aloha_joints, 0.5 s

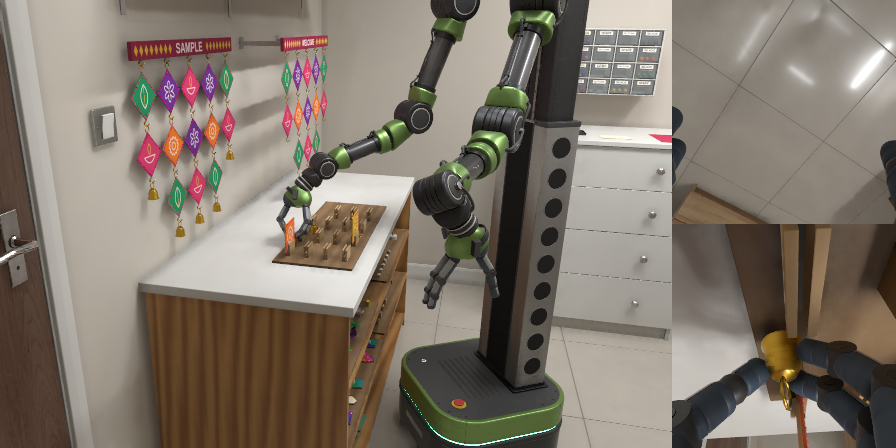R joints -5 14 58 -6 -25 -132, 638 -117 806, 23 43 -88, -88 47 0, 15, tips 0 -18 144, 12 17 146, -12 10 146. L joints 41 32 52 -27 -114 -45, 442 594 900, 0 0 -100, -100 0 0, 126, tips 0 75 145, 12 -74 147, -12 -74 147. Torso joints 753. Base. Camera 1007 1559 1423, -27 -91 -32, -96 29 1
[0.713, 0.565, 0.900, -0.476, -1.986, -0.791, 1.00, 0.000, 0.075, 0.145, 0.012, -0.074, 0.147, -0.012, -0.074, 0.147, -0.090, 0.248, 1.019, -0.097, -0.431, -2.305, 0.12, 0.000, -0.018, 0.144, 0.012, 0.017, 0.146, -0.012, 0.010, 0.146, 0.753, 0.000, 0.000, 0.000]

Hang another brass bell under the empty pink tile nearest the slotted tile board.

[0.713, 0.565, 0.901, -0.476, -1.986, -0.791, 1.00, 0.000, 0.075, 0.145, 0.012, -0.074, 0.147, -0.012, -0.074, 0.147, 0.048, 0.070, 1.467, -0.034, -0.670, -2.333, 0.00, 0.000, -0.010, 0.141, 0.012, 0.009, 0.144, -0.012, 0.004, 0.144, 0.753, 0.000, 0.000, 0.000]
